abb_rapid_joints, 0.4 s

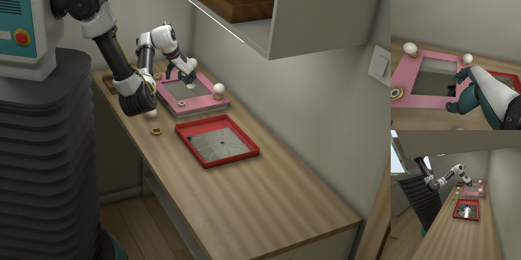R joints -4 26 113 3 -89 88, 403 -385 125, 22 28 -93, 27 -94 -22, 58, tips 15 10 125, 24 83 126, 6 84 125, -10 40 66, -22 39 59. Torso joints 431. Base. Camera -1297 -668 1033, 83 10 -55, 15 -99 6
MoveAbsJ [-4.2,25.7,113.0,3.4,-89.0,88.3], vmax, fine, tool0;
g_MoveTo 58.3;
Set_thumb [15.0,10.2,124.7];
Set_index [23.9,83.1,125.6];
Set_middle [6.4,83.9,125.4];
Set_ring [-9.7,40.0,66.2];
Set_little [-21.6,38.7,59.4];
Set_torso [430.8];
Set_base [0.0,0.0,0.0];

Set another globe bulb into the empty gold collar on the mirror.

MoveAbsJ [-15.6,12.9,119.1,-0.3,-66.7,67.2], vmax, fine, tool0;
g_MoveTo 59.7;
Set_thumb [15.0,9.3,124.7];
Set_index [23.9,84.1,125.6];
Set_middle [6.4,84.1,125.5];
Set_ring [-9.8,40.1,65.9];
Set_little [-21.4,38.7,59.5];
Set_base [0.1,0.0,0.0];
